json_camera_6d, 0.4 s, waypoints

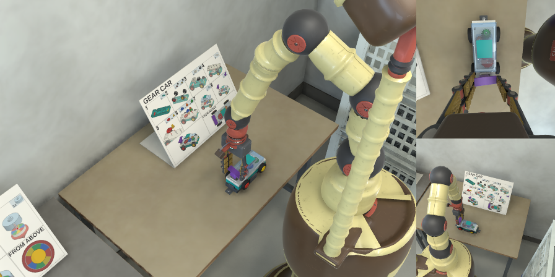R 94 115 1697, 1 66 75, 76 48 -44, 53. Base. Camera 1446, -1 -66 -75
{"arm": {"position": [0.094, 0.115, 1.697], "rotation": [0.653, -0.573, 0.494, 0.757, 0.483, -0.440], "gripper": 0.053}, "base": [0.000, 0.000, 0.000]}

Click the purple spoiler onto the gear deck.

{"arm": {"position": [0.094, 0.108, 1.691], "rotation": [0.653, -0.574, 0.495, 0.757, 0.482, -0.441], "gripper": 0.044}, "base": [0.000, 0.000, 0.000]}
